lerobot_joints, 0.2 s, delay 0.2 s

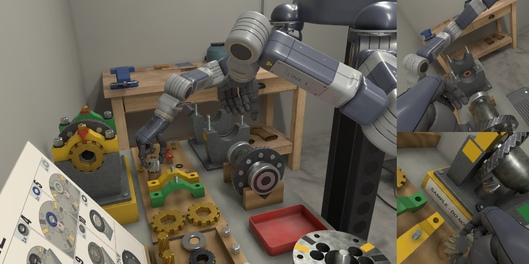R joints 12 68 -74 66 41 -64 39, 634 -2 64, 0 0 -100, 96 26 0, 18, tips 15 24 124, 16 69 126, 7 45 63, -10 43 56, -22 41 51. L joints 52 79 -60 86 119 -103 -41, 410 186 254, -26 -7 -96, -2 100 -7, 29, tips 15 -25 124, 21 -69 125, 4 -69 125, -12 -70 122, -28 -72 110. Torso joints 591. Base. Camera 720 835 505, -25 -89 -39, -96 29 -5
{"right_j1.pos": 12.1, "right_j2.pos": 67.5, "right_j3.pos": -74.3, "right_j4.pos": 65.8, "right_j5.pos": 40.8, "right_j6.pos": -64.0, "right_j7.pos": 38.9, "right_grip.pos": 18, "right_thumb_x.pos": 15.3, "right_thumb_y.pos": 24.1, "right_thumb_z.pos": 124.3, "right_index_x.pos": 16.0, "right_index_y.pos": 68.8, "right_index_z.pos": 125.7, "right_middle_x.pos": 6.6, "right_middle_y.pos": 44.8, "right_middle_z.pos": 63.1, "right_ring_x.pos": -10.1, "right_ring_y.pos": 42.9, "right_ring_z.pos": 55.8, "right_little_x.pos": -21.7, "right_little_y.pos": 41.3, "right_little_z.pos": 51.2, "left_j1.pos": 51.8, "left_j2.pos": 79.1, "left_j3.pos": -60.1, "left_j4.pos": 85.9, "left_j5.pos": 118.8, "left_j6.pos": -103.3, "left_j7.pos": -40.6, "left_grip.pos": 31, "left_thumb_x.pos": 15.0, "left_thumb_y.pos": -24.5, "left_thumb_z.pos": 124.4, "left_index_x.pos": 21.1, "left_index_y.pos": -69.1, "left_index_z.pos": 125.5, "left_middle_x.pos": 4.0, "left_middle_y.pos": -68.9, "left_middle_z.pos": 125.3, "left_ring_x.pos": -12.3, "left_ring_y.pos": -70.2, "left_ring_z.pos": 121.5, "left_little_x.pos": -27.5, "left_little_y.pos": -72.0, "left_little_z.pos": 109.5, "t1.pos": 590.9, "forward.pos": 0.0, "left.pos": 0.0, "turn_left.pos": 0.0}

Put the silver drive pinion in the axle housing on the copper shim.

{"right_j1.pos": 11.9, "right_j2.pos": 68.4, "right_j3.pos": -73.7, "right_j4.pos": 66.1, "right_j5.pos": 41.4, "right_j6.pos": -65.0, "right_j7.pos": 38.6, "right_grip.pos": 3, "right_thumb_x.pos": 17.0, "right_thumb_y.pos": 45.2, "right_thumb_z.pos": 118.4, "right_index_x.pos": 18.8, "right_index_y.pos": 45.6, "right_index_z.pos": 118.3, "right_middle_x.pos": 6.6, "right_middle_y.pos": 44.9, "right_middle_z.pos": 63.1, "right_ring_x.pos": -10.2, "right_ring_y.pos": 43.4, "right_ring_z.pos": 55.5, "right_little_x.pos": -21.4, "right_little_y.pos": 41.2, "right_little_z.pos": 51.2, "left_j1.pos": 51.8, "left_j2.pos": 79.1, "left_j3.pos": -60.1, "left_j4.pos": 85.9, "left_j5.pos": 118.8, "left_j6.pos": -103.2, "left_j7.pos": -40.6, "left_grip.pos": 31, "left_thumb_x.pos": 15.0, "left_thumb_y.pos": -24.4, "left_thumb_z.pos": 124.4, "left_index_x.pos": 21.0, "left_index_y.pos": -69.2, "left_index_z.pos": 125.1, "left_middle_x.pos": 4.0, "left_middle_y.pos": -68.6, "left_middle_z.pos": 124.9, "left_ring_x.pos": -12.4, "left_ring_y.pos": -70.4, "left_ring_z.pos": 121.6, "left_little_x.pos": -27.4, "left_little_y.pos": -72.3, "left_little_z.pos": 109.5, "t1.pos": 591.1, "forward.pos": -0.1, "left.pos": 0.0, "turn_left.pos": 0.0}
